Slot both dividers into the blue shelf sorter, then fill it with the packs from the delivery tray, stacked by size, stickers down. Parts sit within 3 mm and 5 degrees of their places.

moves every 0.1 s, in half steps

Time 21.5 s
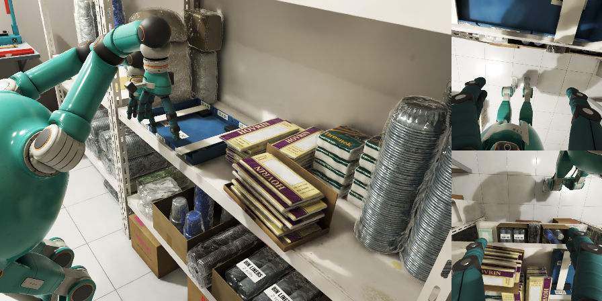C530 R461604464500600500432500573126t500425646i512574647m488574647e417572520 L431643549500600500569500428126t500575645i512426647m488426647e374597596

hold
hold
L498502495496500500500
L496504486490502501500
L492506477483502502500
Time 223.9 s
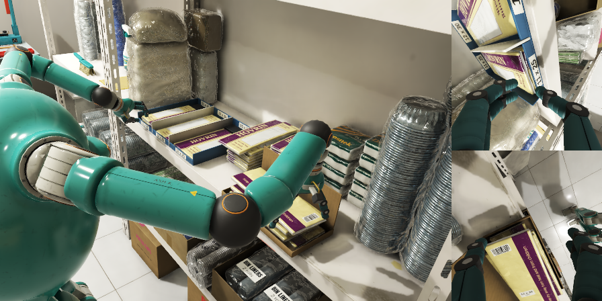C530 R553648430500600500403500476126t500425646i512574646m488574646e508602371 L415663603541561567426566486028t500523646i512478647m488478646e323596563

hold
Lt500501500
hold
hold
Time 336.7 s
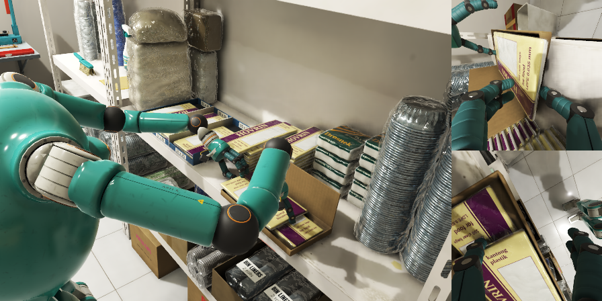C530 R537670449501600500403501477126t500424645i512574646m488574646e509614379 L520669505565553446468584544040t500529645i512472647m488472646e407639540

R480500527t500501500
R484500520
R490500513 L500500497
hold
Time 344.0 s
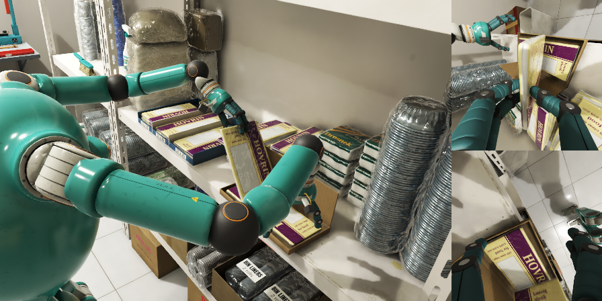C530 R551658432499600500403499477126t500425645i512574646m488574646e508606371 L516623505562563453461577551007t500513645i512487647m488491648e411612548

L464396477506486503500e492430520
L454404479503480503500
L443414485503474503500
L432432493501470501500
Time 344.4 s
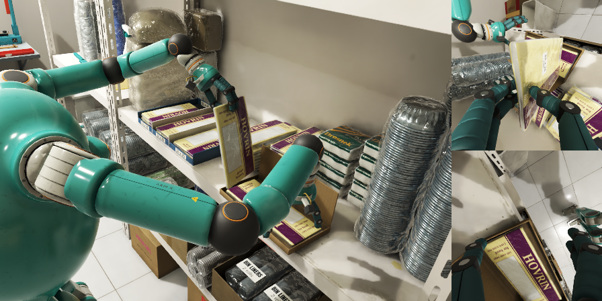C530 R551658432499600500403499476126t500425645i512574646m488574646e508606371 L506603501567565466452574546008t500513646i512486647m488491648e408599553

L422444503499466499500
L416458516497460500500
L412470532497458500500
L414478548497456497500
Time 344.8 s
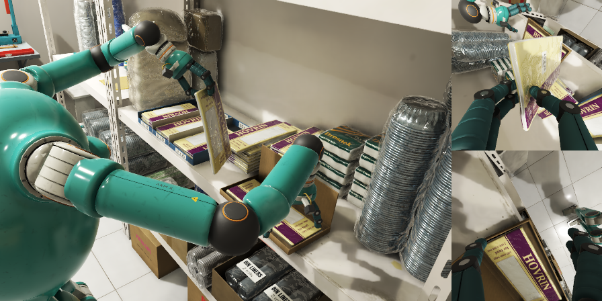C530 R551658432499600500403499476126t500425645i512574646m488574646e508606371 L488595506576564486441575529007t500513646i512486648m488491648e397591560

L414488565497454497500
L416496577499452499500
L417500584500450497500
L422500588500450497500
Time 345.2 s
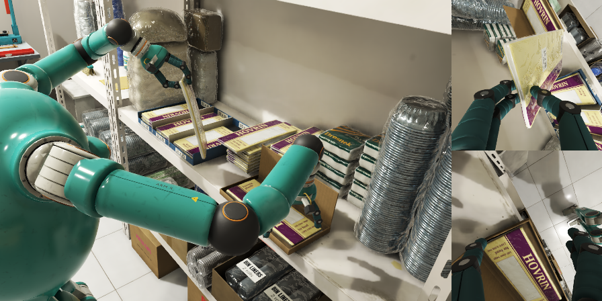C530 R551658432499600500403499476126t500425645i512574646m488574646e508606371 L470594524577562514437577507008t500514646i512486647m488492647e381588566

L425500591500450497500e424482516
L435500592500452497500e430482510
L452500592500454497500
L471498591501456496500
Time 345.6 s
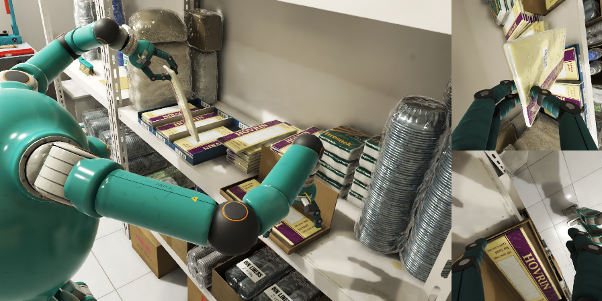C530 R551658432500600500403499477126t500425645i512574646m488574646e508606371 L457594544569560540441579485008t500515646i512487647m488492647e366585569

L492502586501460496500
L512502583500466497500
L532502580501470499500
L549502574503472497500
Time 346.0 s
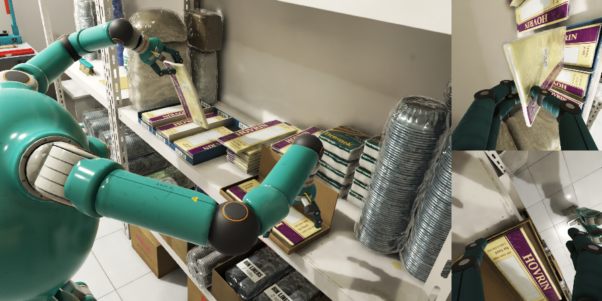C530 R551658432499600500403499477126t500425645i512574646m488574646e508607371 L461595563558559556447580471008t500515646i512487647m488492647e367586569

L567502566503478497500
L575502557503484497500
L576502550503486497500e560502486
L570502542501490496500e553498484
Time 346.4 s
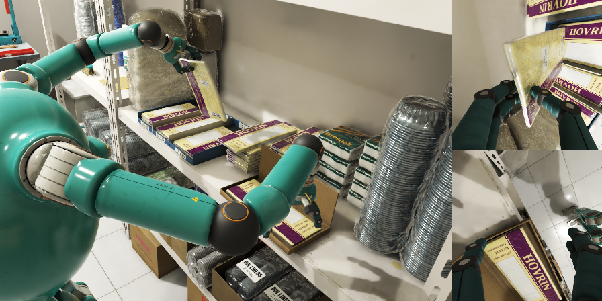C530 R551658432499600500403499476126t500425645i512574646m488574646e508607371 L476596575551558564452581465008t500515646i512487647m488492647e380588567

L562500534501494496500
L550500526503496497500
L537500519
L524500512501498499500
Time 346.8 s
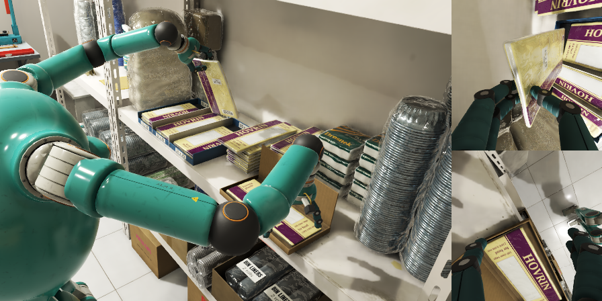C530 R551658432499600500403499477126t500425645i512574646m488574646e508606371 L485596581549557566454581464008t500515646i512487647m488492647e389588564

L516498507
L509500503
L503500500
hold
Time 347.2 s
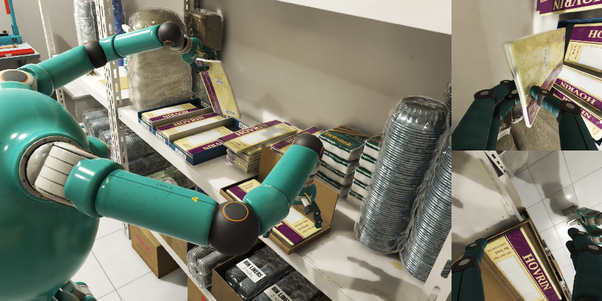C530 R551658432499600500403499476126t500425645i512574646m488574646e508606371 L487596582549557566454582464008t500515646i512487647m488492647e391588563

hold
hold
hold
hold
hold
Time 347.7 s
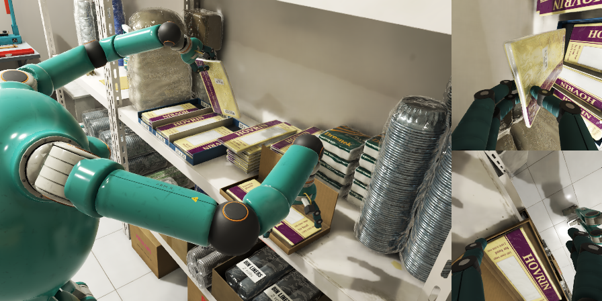C530 R551658432499600500403499477126t500425645i512574646m488574646e508607371 L487596582549556566455582464008t500514646i512487647m488492647e391588563

hold
hold
hold
hold
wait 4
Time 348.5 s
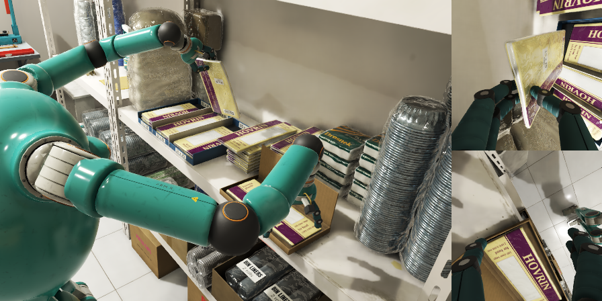C530 R551658432499600500403499477126t500425645i512574647m488574646e508607371 L487596582549556566455582464008t500514646i512487647m488492647e391588563

hold
hold
hold
hold
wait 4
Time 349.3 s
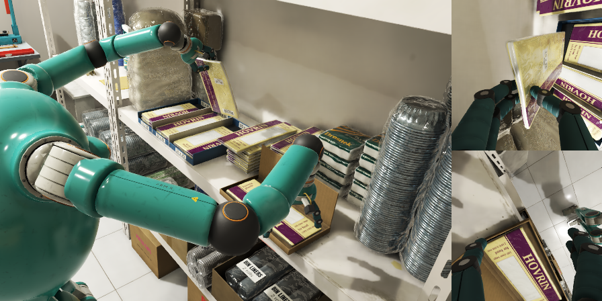C530 R551658432499600500403499477126t500425645i512574647m488574646e508607371 L487596582549557566455582464008t500514646i512487647m488492647e391588563

hold
hold
hold
hold
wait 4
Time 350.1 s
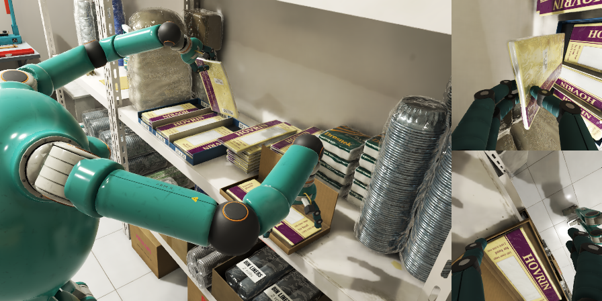C530 R551658432499600500403499477126t500425645i512574647m488574646e508607371 L487596582549557566455582464008t500514646i512487647m488492648e391588563

hold
hold
hold
hold
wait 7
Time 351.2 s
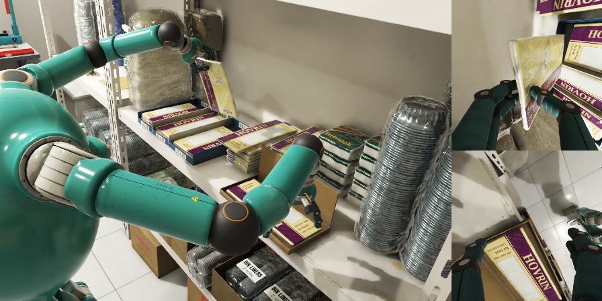C530 R551658432499600500403499477126t500425645i512574646m488574646e508607371 L487596582549557566455582464007t500514646i512487647m488492648e391588563

hold
hold
hold
hold
hold
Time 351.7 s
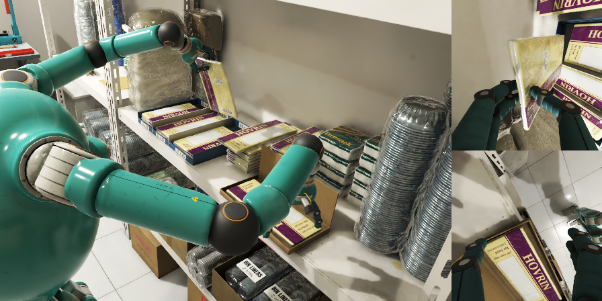C530 R551658432499600500403499477126t500425645i512574646m488574646e508607371 L487596582549557566455582464007t500514646i512487647m488492648e391588563

hold
hold
hold
hold
